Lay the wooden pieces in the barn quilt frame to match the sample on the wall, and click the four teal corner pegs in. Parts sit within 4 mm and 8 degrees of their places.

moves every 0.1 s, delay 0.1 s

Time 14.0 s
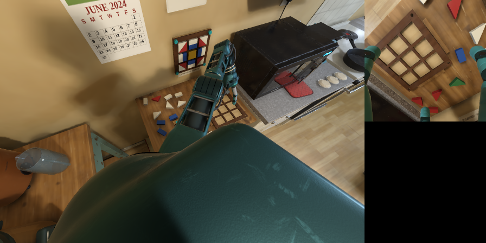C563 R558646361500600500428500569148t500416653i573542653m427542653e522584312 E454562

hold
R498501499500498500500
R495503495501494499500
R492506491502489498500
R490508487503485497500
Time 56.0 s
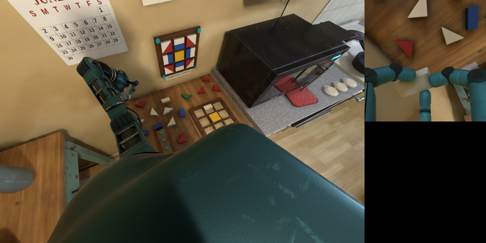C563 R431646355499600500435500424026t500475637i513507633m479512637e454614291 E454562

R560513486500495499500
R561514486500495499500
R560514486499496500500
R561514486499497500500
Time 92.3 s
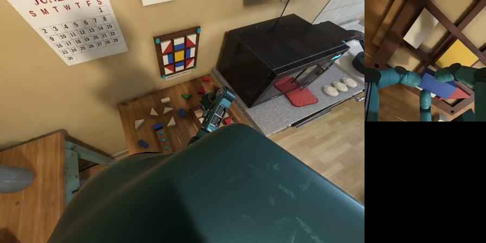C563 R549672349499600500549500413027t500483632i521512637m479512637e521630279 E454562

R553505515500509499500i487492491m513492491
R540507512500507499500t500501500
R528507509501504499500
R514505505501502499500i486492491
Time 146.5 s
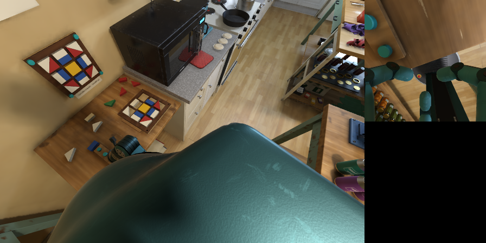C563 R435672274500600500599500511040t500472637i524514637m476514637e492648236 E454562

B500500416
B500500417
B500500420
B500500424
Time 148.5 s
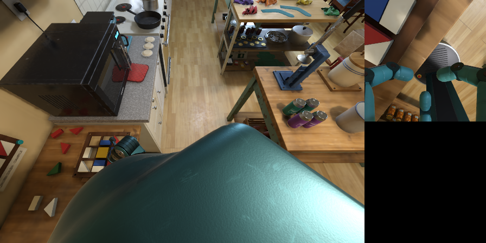C563 R434673273500600500599500511040t500472637i524514637m476514637e490648237 E454562

B557501517
B549501515
B538501511
B525500506
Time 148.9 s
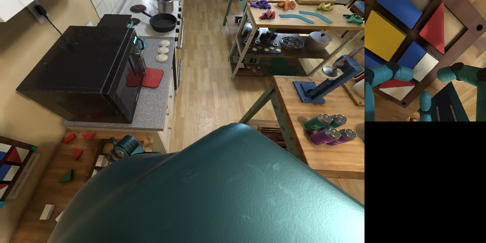C563 R435673273500600500599500511040t500472637i524514637m476514637e492648235 E454562

B511500501
hold
hold
hold
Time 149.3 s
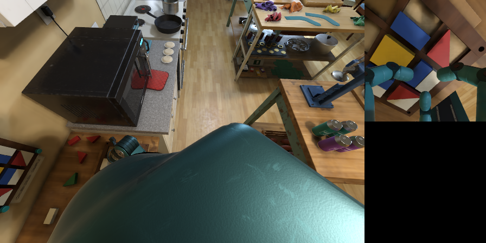C563 R434673274500600500599500511040t500472637i524514637m476514637e492648235 E454562

hold
hold
hold
hold
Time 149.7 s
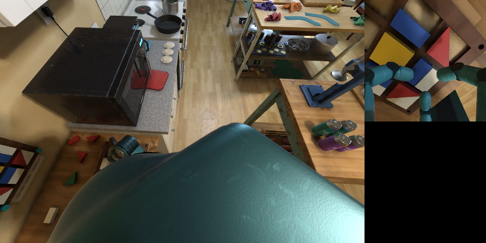C563 R435673273500600500599500511040t500472637i524514637m476514637e493648235 E454562

hold
E506500
E523500
E549500
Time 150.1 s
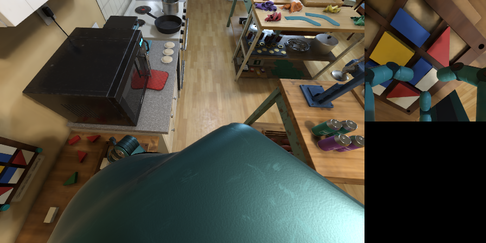C563 R435672274500600500600500510040t500472637i524514637m476514637e492648235 E454562

E580500
E609500
E635500
E654500
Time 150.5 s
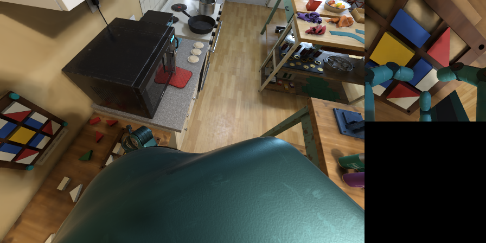C563 R454672294500600500597500476040t500472637i524514637m476514637e496648238 E474562

E666500
E670500
E667500
E656500
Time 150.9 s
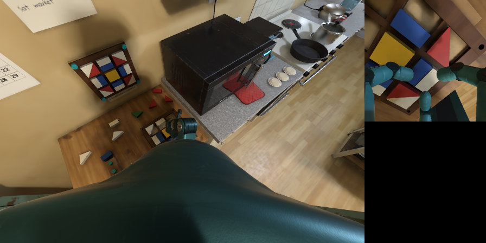C563 R508673308500600500560500420040t500472637i524514637m476514637e504648239 E513562

E638500
E613500
E584500
E551500
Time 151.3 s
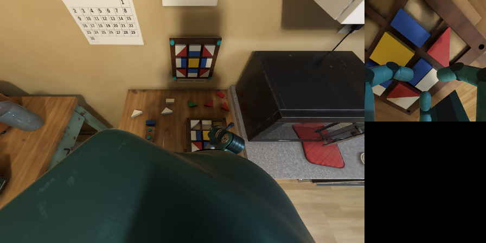C563 R552673291500600500506500400040t500472637i524514637m476514637e511648235 E546562

hold
hold
hold
hold
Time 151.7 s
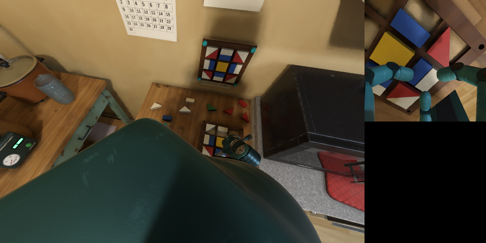C563 R560673284500600500494500400040t500472637i524514637m476514637e512648234 E554562

hold
hold
R495499506500496500500
R490499514500492500500
R484498523500487500500
